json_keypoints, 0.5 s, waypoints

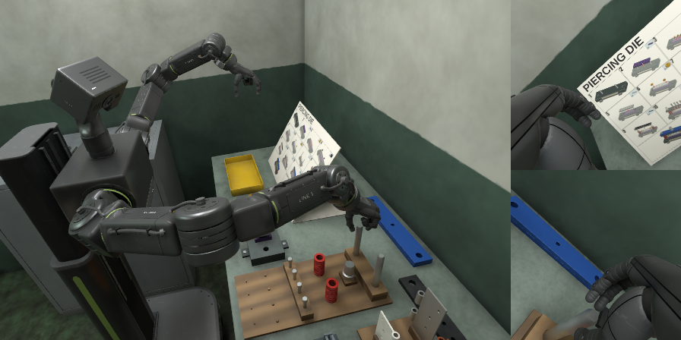R 677 -246 132, 1 0 -100, 100 0 1, 26, tips 12 20 104, 20 59 105, 5 59 105, -8 34 56, -18 33 50. L 500 328 334, 0 0 -100, -100 0 0, 65, tips 13 0 104, 20 -78 105, 5 -78 105, -8 -34 56, -18 -33 50. Base. Camera 357 -743 680, 11 83 -54, 98 -19 -9
{"right": {"points": [676.3, -246.1, 251.8, 653.8, -245.8, 131.6, 700.0, -245.7, 131.9], "thumb": [12.4, 19.9, 104.3], "index": [19.6, 59.0, 104.9], "middle": [5.4, 58.5, 105.3], "ring": [-8.2, 33.9, 55.6], "little": [-18.2, 32.9, 50.3]}, "left": {"points": [500.4, 328.1, 454.4, 457.6, 328.1, 334.5, 542.6, 327.9, 334.3], "thumb": [12.6, -0.5, 104.4], "index": [20.5, -78.2, 105.2], "middle": [5.0, -78.0, 105.0], "ring": [-8.5, -33.7, 55.5], "little": [-17.9, -32.9, 50.0]}, "base": [0.0, 0.0, 0.000]}

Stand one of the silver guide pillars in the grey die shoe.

{"right": {"points": [676.1, -246.4, 243.0, 661.6, -246.0, 122.9, 692.1, -245.9, 123.1], "thumb": [12.5, 27.4, 104.3], "index": [19.6, 51.2, 105.0], "middle": [5.4, 48.6, 105.4], "ring": [-8.2, 34.2, 55.5], "little": [-18.1, 33.1, 49.5]}, "left": {"points": [500.5, 328.4, 454.3, 457.6, 328.3, 334.4, 542.8, 328.1, 334.2], "thumb": [12.7, 0.1, 104.4], "index": [20.4, -78.9, 105.1], "middle": [5.1, -77.9, 105.1], "ring": [-8.6, -33.6, 54.9], "little": [-17.4, -33.0, 49.3]}, "base": [0.0, -0.1, 0.000]}
